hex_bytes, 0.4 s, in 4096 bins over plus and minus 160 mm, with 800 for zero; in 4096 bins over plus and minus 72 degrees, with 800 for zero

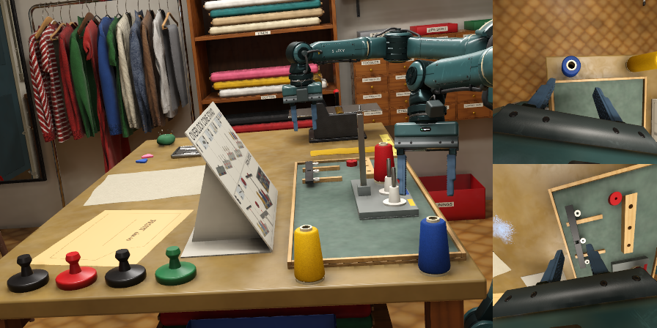R 139 322 1709, 1 100 1, 100 -1 -9, 42. L 297 337 1056, -13 93 -34, -94 0 34, 72. Base. Camera 476, -2 24 97, 100 10 0

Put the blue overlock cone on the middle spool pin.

8008008008008008009D192E79988E836809782589800800800
